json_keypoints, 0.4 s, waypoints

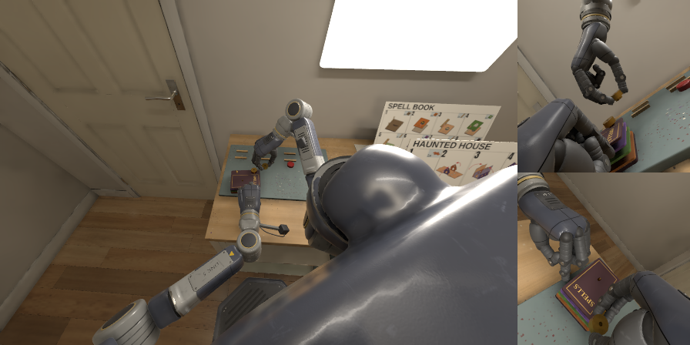R 411 -368 101, -1 0 -100, 41 91 -1, 17, tips 15 31 124, 24 63 125, 6 62 125, -10 43 56, -22 42 51. L 372 -278 52, 52 -44 -73, -56 47 -68, 0, tips 21 -44 80, 18 -47 124, 6 -43 74, -10 -40 66, -22 -39 60. Base. Head -41 52. Camera 89 -52 627, 46 -41 -79, -66 -75 0
{"right": {"points": [412.1, -367.8, 221.5, 403.8, -385.0, 101.6, 419.0, -351.4, 101.4], "thumb": [15.0, 30.6, 124.2], "index": [23.8, 63.2, 125.5], "middle": [6.4, 61.9, 125.0], "ring": [-10.3, 42.6, 56.0], "little": [-21.7, 41.6, 51.2]}, "left": {"points": [309.1, -226.0, 139.3, 366.4, -273.6, 44.7, 377.6, -283.0, 58.3], "thumb": [20.7, -43.9, 80.3], "index": [17.7, -46.7, 124.2], "middle": [6.2, -43.4, 74.5], "ring": [-10.1, -40.1, 66.2], "little": [-22.4, -39.1, 59.9]}, "base": [0.0, 0.0, 0.000], "head": [-0.720, 0.902]}

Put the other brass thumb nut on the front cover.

{"right": {"points": [462.6, -313.0, 215.6, 463.4, -323.5, 95.5, 461.1, -301.1, 95.7], "thumb": [17.0, 44.6, 120.2], "index": [22.4, 54.5, 122.8], "middle": [6.1, 57.4, 123.4], "ring": [-10.5, 42.9, 55.8], "little": [-21.3, 41.5, 51.2]}, "left": {"points": [309.1, -226.1, 139.4, 366.3, -273.7, 44.7, 377.6, -283.2, 58.5], "thumb": [20.7, -44.0, 80.2], "index": [17.3, -48.1, 124.3], "middle": [6.5, -43.1, 74.4], "ring": [-10.2, -40.1, 66.2], "little": [-22.2, -39.0, 60.5]}, "base": [0.1, 0.0, 0.000], "head": [-0.719, 0.902]}
